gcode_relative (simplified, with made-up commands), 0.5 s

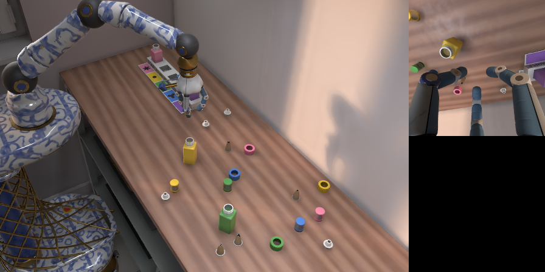R 529 -331 174, 2 -2 -100, 70 71 0, 39, tips 0 -28 146, 24 14 146, -24 14 147. Base. Camera -34 -1314 1110, 39 62 -69, 85 -53 1

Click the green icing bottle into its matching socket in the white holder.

G91 G1 X-49.1 Y-107.3 Z-14.3 A-0.7 B-0.6 C-0.5 S39.7
